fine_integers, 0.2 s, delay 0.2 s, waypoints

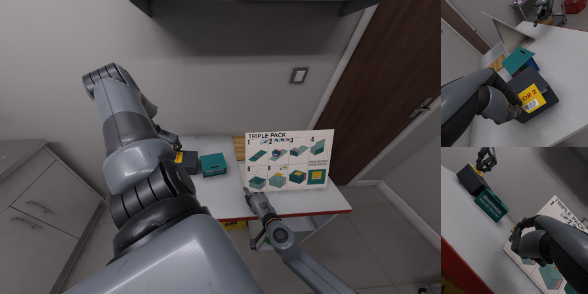R 386 257 49, 27 45 -85, 20 84 51, 0, tips 36 77 95, 29 110 120, 6 40 65, -13 37 59. L 196 681 112, 4 -4 -100, -87 49 -5, 0, tips 17 -40 123, 24 -52 125, 6 -55 122, -13 -40 59. Base. Head 57 43. Camera 97 72 672, 40 61 -68, 84 -55 0
38612,25720,4894,3974,28032,7456,0,3562,7744,9473,2949,10960,12035,560,3990,6482,-1299,3725,5949,19631,68107,11191,-15760,27011,-847,0,1746,-3996,12298,2387,-5170,12532,560,-5467,12203,-1326,-4021,5940,0,0,0,9904,7455

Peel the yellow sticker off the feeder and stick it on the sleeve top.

38481,25661,4929,4094,27989,7387,0,3557,7751,9468,2961,10978,12028,560,3992,6472,-1312,3706,5956,20331,67835,14395,-15843,26993,-519,0,1909,-5341,11784,2294,-3949,12055,560,-5395,12176,-1323,-4070,5829,0,0,-1,9894,7455
